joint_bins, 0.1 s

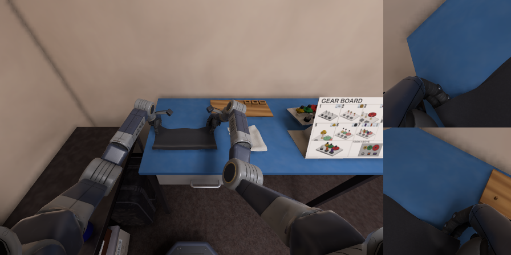R joints -12 57 30 38 -2 -66 -11, 690 -102 869, -17 29 -94, 98 12 -14, 31, tips 15 24 124, 24 70 126, 6 70 125, -10 41 63, -21 39 59. L joints 12 56 -37 44 21 -67 14, 685 195 869, -16 4 -99, -99 -2 16, 31, tips 15 -24 124, 24 -70 125, 6 -70 125, -10 -40 66, -21 -39 59. Torso joints 615. Base. Head 0 46. Camera 116 1 1478, 69 0 -72, 0 -100 0

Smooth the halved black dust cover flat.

129 129 128 126 129 132 127 82 128 128 128 128 128 128 128 128 128 128 128 128 128 128 128 127 129 128 126 128 132 128 83 128 128 128 128 128 128 128 128 128 128 128 128 128 128 128 128 128 128 128 128 128
